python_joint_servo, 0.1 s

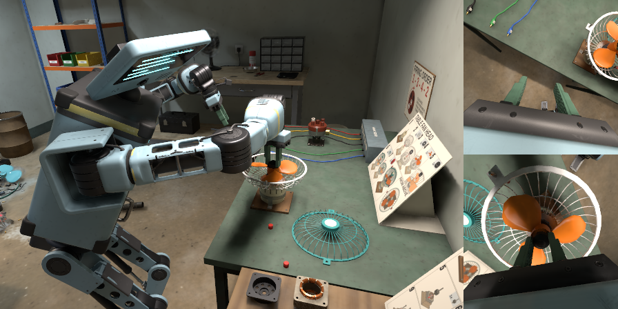R joints 122 4 -86 66 -89 95 -164, 571 12 966, 2 0 -100, -72 69 -1, 30. L joints 114 70 -61 135 -95 94 55, 432 286 1042, 42 -6 -91, -15 -99 0, 55. Torso joints 392. Base. Camera 328 -951 1467, 9 90 -43, 99 -12 -4
right.servo_j([2.121, 0.069, -1.502, 1.159, -1.559, 1.656, -2.859])
right.gripper.move(0.030)
left.servo_j([1.982, 1.215, -1.070, 2.355, -1.651, 1.649, 0.954])
left.gripper.move(0.055)
torso.move(0.392)
base.move(0.000, 0.000, 0.000)

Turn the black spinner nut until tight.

right.servo_j([2.122, 0.065, -1.503, 1.147, -1.559, 1.661, -2.492])
right.gripper.move(0.020)
left.servo_j([1.982, 1.213, -1.070, 2.353, -1.652, 1.650, 0.954])
